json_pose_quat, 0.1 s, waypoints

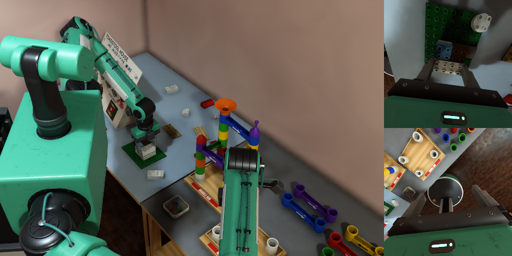R 484 -130 368, 0 0 -100, 0 -100 0, 110. L 244 492 49, 1 0 -100, 84 55 0, 62. Base. Camera 308 -762 1234, 7 75 -65, 100 -8 2
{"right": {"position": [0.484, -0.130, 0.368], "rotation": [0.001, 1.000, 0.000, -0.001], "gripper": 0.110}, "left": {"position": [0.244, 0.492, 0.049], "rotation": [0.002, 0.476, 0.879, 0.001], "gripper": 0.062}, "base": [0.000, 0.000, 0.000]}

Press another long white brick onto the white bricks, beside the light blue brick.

{"right": {"position": [0.484, -0.130, 0.369]}, "left": {"position": [0.244, 0.492, 0.037], "rotation": [0.002, 0.477, 0.879, -0.001], "gripper": 0.052}}
